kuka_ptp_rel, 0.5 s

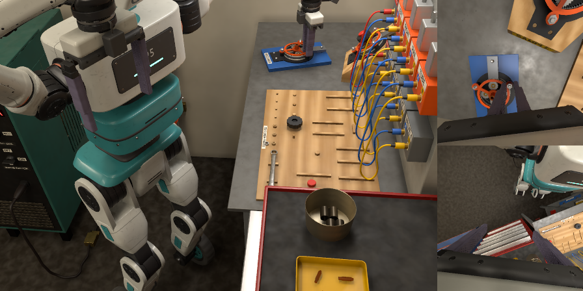R joints 159 42 -116 95 -39 110 -130, 330 -230 450, 0 0 -100, 0 100 0, 128. L joints 93 112 -101 78 90 -82 -160, 191 717 58, -1 0 -100, 80 -60 -1, 21. Torso joints 393. Base. Camera 944 -629 954, -51 55 -66, 77 63 -7

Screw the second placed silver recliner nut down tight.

R: PTP_REL {A1 0.07, A2 -0.19, A3 0.07, A4 -0.39, A5 0.10, A6 0.26, A7 -0.08}
L: PTP_REL {A1 -0.55, A2 -0.20, A3 0.52, A4 -0.58, A5 0.43, A6 -0.26, A7 29.82}
SET_torso({t1 -1.9})
